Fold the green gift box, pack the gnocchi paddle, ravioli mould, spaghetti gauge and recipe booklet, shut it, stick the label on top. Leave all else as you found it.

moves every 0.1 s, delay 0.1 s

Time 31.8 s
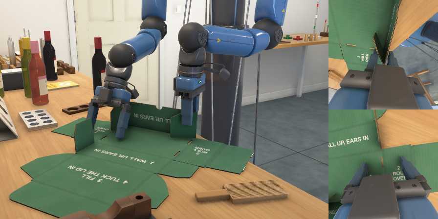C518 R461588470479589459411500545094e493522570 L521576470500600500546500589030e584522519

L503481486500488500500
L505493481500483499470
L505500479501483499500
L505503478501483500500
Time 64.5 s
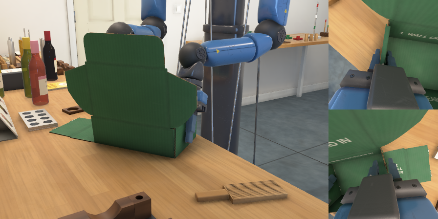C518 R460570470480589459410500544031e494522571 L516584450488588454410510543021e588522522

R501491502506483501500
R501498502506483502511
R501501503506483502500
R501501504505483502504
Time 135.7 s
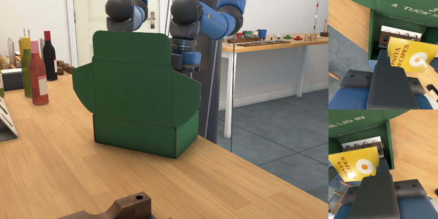C518 R474560482501599488410507543000e477506569 L511560464490599493410494544000e556512537

hold
hold
hold
R500506493 L497506495
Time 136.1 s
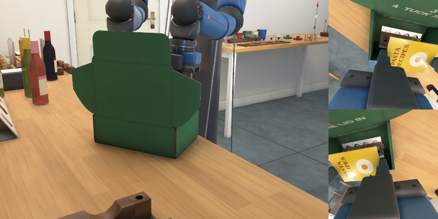C518 R474560481501599488410507543000e477506569 L511560464490599493410494544000e556512537

R498514485 L496514487
R498518483500499499500 L496518486
R499520487 L497520490500499501500
R500522493 L498522495500499501500
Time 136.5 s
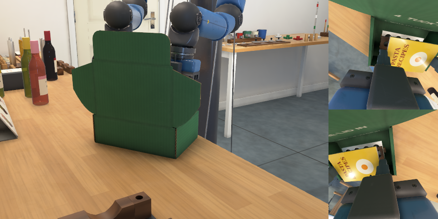C518 R473566477502599488410507542000e476503564 L510566459490599493410494544000e555510533

R501522498 L498523500
R501521500 L499521502
R501520500 L499519502
R499512500 L500512500
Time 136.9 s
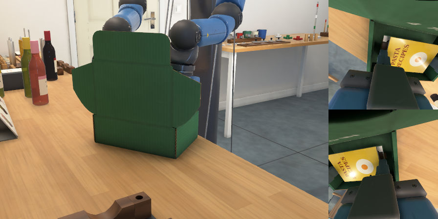C518 R473576475502599488410507542000e476500560 L510576458490599493410494543000e554509532

R497503500 L502503499
R496498501 L504498498
R496497503 L505497499
L503497500
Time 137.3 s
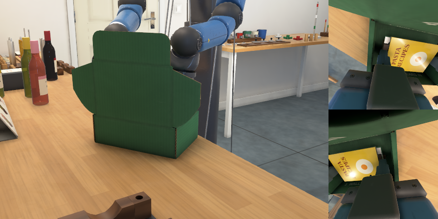C518 R472579475502599488410507542000e475500560 L511579457489599493410493543000e555509531

R499499501
hold
hold
hold
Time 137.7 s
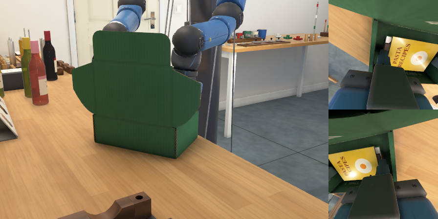C518 R471578476502599488410507542000e475500560 L512578457489599493410493543000e555509531

R497481500499500501500 L502482498499500500500
R492463500497499501500 L504464495497501501500
R482458501494498503500 L510459487493502503500
R471460501491498505500 L517462479490502505500
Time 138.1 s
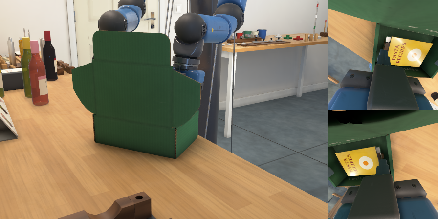C518 R468568475501599484409508541000e475503563 L513568455487599489411493544000e556510532

R462465499488498506500 L521467474487503506500
R457471498487497506500 L522474471486503506500
R457475497486497507500 L521478471485503506500
R461479495485497508500 L519480471485503507500
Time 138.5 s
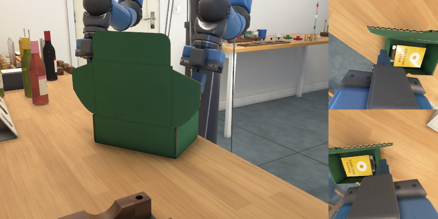C518 R451553475494594466407507536000e471508572 L522555443478593471413494549000e562512534

R468483494485497507500 L517482472486503507500
R474487491485497507500 L515484473485503506500
R481492488485497508500 L508488474485503506500
R486497485486497507500 L501494475486503507500
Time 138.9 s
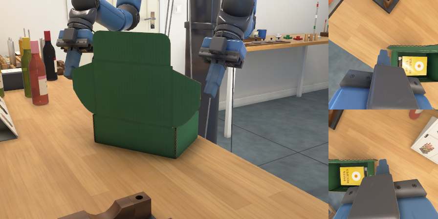C518 R438546472486582445405504530000e468512579 L529547431467581452416498554000e567513535

R486507481488497506500 L495504473489502505500
R486513478491498505500 L492512473492502503500
R492510485495499502500 L494510483495501502500
L498504495
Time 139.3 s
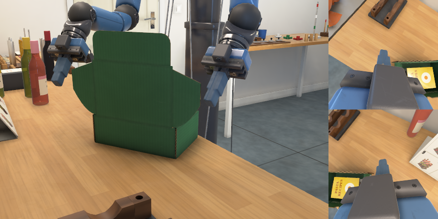C518 R432550463482571432404500526000e467512580 L527550419459571442418500558000e568512532

L500500501
hold
hold
R500500500
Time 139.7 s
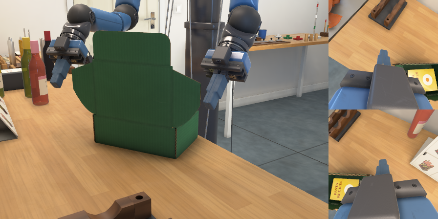C518 R432550463482571432403501526000e467512579 L527550419459570442418500557000e567512531

hold
hold
L500500500
hold
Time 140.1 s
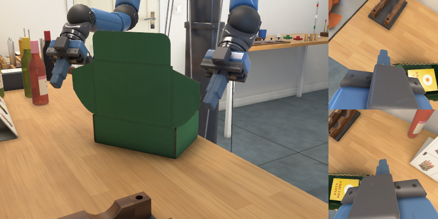C518 R432550463482571432403501526000e467512579 L527550419459570442418500557000e567512531

hold
hold
hold
R509500498500501501500 L492501502500501500500
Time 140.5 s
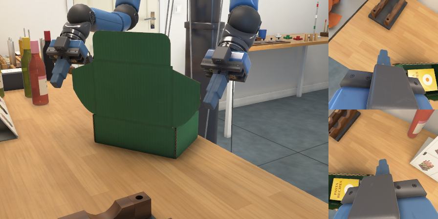C518 R432550463482571432403501526000e467512579 L527550419459570442418500557000e567512531

R517501498 L486501506
R518501504500501500500 L490500512500501500500
R516499511 L498499518
R512499513 L502499518
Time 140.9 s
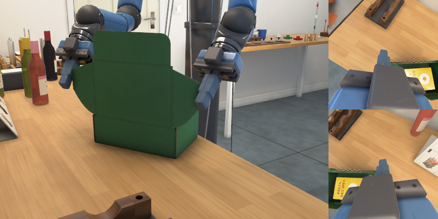C518 R438550464480571432404500528000e469513581 L523551422459570442419500558000e567513533

R512499512 L501499516
R512499510 L500499515
R512499508 L499499515
R516499510 L497499519
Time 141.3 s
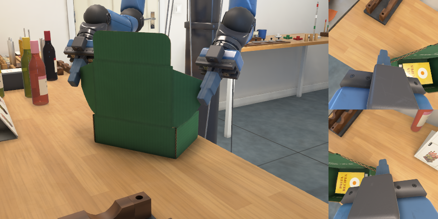C518 R443550469480571432404500528000e472515586 L525550429459570442419500558000e568516540

R521499512 L496499523
R525500511 L493500526
R525499508 L491499525
R523498503 L488499520
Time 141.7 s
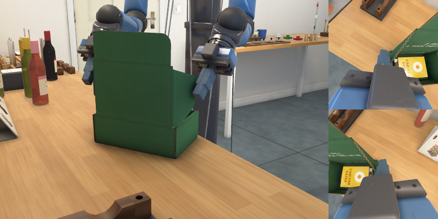C518 R452550474480571432404500528000e475518592 L522550439458570442419500559000e569518548

R521498498 L486498515
R520499496 L484498513
R521499495 L483500513
R520499494 L482500512
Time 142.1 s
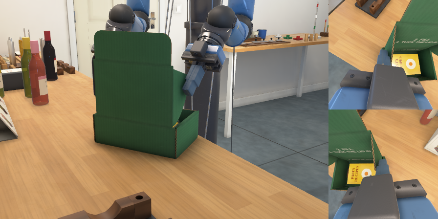C518 R461550473480571432404500528000e477518592 L516550446459570442419500559000e569520553

R518499492 L483499509
R515499490 L483499506
R512499489 L483499503
R509499487 L484500500
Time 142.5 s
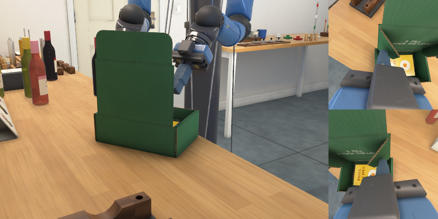C518 R468550469480571432404500528000e479517589 L509550449459570442419501558000e568520555

R508500487 L484500498
R505500492 L490500498
R501499500 L499499500
R496493517 L515493507
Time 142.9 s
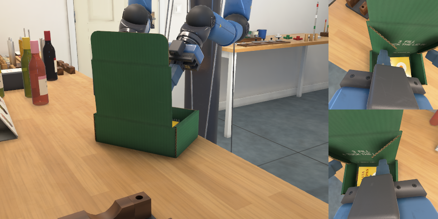C518 R471550465480571432404500528000e480515585 L504550449459570442419500558000e566519553

R493487532500500499500 L528485515
R493482534501500493500 L527477523497501502500
R493480530503500486500 L519470527494503505500
R493480528505500483500 L507463523492504507500
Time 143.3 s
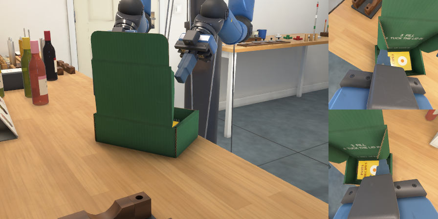C518 R468543477486573433404507528000e479518593 L514542456456568441420500560000e571521560

R493481525505500483510 L495459515491504507500
R493484520505500482508 L483458505492505507500
R493487516505500482516 L474458498493506506500
R492489510505500483500 L470459495493505506500
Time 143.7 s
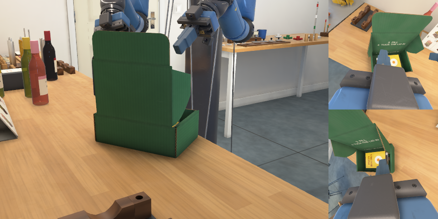C518 R466536488506578438409530529000e476519597 L510524462445554437424500565000e574522567

R492492505505500483540 L469461493493505506500
R492495498505500483540 L469465487493505506500
R492498492505500483540 L468472479494504506500
R491501486504500483540 L471486469495502505500
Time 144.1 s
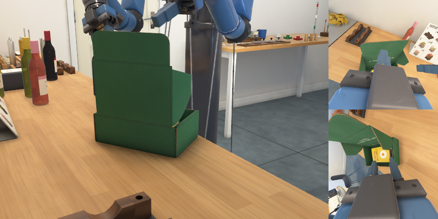C518 R462533488527578444420551532043e471517592 L496507457436542436429500571000e569521558

R491504481504500483540 L474498462496501504500
R491506478505500483540 L479504463497501503500
R490506478505500483537 L485505470498500503500
R490505479504500483500 L492503483
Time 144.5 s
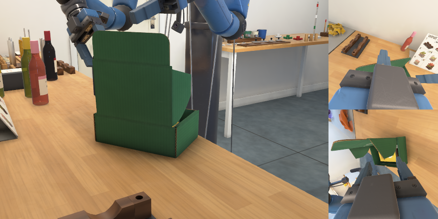C518 R458535480548572450436568536079e463512582 L485506442433535435431500572000e561517545

R492503481503500485500
R495501489502500491500
hold
hold
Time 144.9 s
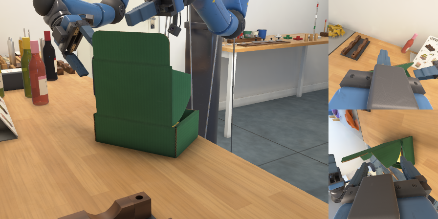C518 R455536473561564453450577539094e456505572 L483507439432534435430500572000e560515543

hold
hold
hold
hold
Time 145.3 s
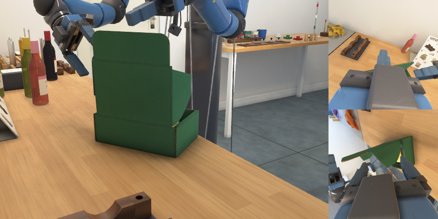C518 R455536473560564453449577539094e456505572 L484507439432534435430500572000e560515543

hold
L500508502
L500515505499501500500
L503513509
